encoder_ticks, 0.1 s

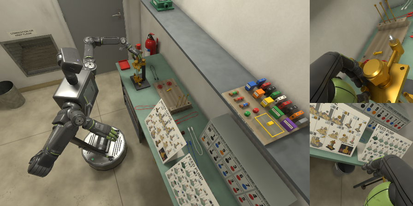R joints 28 94 17 137 -81 93 -132, 303 -315 1205, 0 0 -100, 100 1 0, 96, tips 15 -12 123, 21 106 124, 4 106 125, -13 107 122, -28 104 102. L joints 73 110 -76 97 128 -47 -41, 366 545 1082, 19 -11 -97, -94 26 -22, 13, tips 15 -35 123, 24 -63 125, 7 -63 126, -10 -41 61, -22 -40 56. Torso joints 470. Base. Camera 585 -732 2114, -1 60 -80, 100 7 4
2370,3119,2242,3610,1128,3104,547,96,15,-12,123,21,106,124,4,106,125,-13,107,122,-28,104,102,2883,3304,1181,3150,3507,1508,1581,13,15,-35,123,24,-63,125,7,-63,126,-10,-41,61,-22,-40,56,470,0,0,2048

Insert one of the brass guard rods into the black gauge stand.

2370,3118,2243,3610,1128,3105,547,96,15,-12,123,21,106,124,4,106,125,-13,107,122,-28,104,102,2882,3305,1197,3150,3502,1494,1593,17,15,-31,124,24,-61,125,7,-62,125,-10,-40,66,-21,-39,59,470,0,0,2048
